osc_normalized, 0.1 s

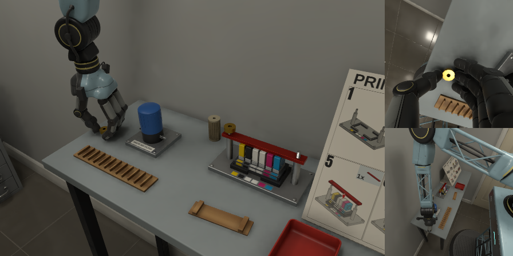R 537 13 24, 0 -1 -100, 26 -97 1, 24, tips 0 -25 176, 30 18 177, 0 22 178, -30 18 177. Camera -22 -605 536, 71 42 -56, 47 -88 -6

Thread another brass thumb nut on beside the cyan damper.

[0.000, 0.000, 0.000, 0.000, 0.000, 0.000, 0.91, 0.000, 0.012, -0.006, 0.000, -0.008, -0.004, 0.000, -0.007, -0.002, 0.000, -0.008, -0.004]
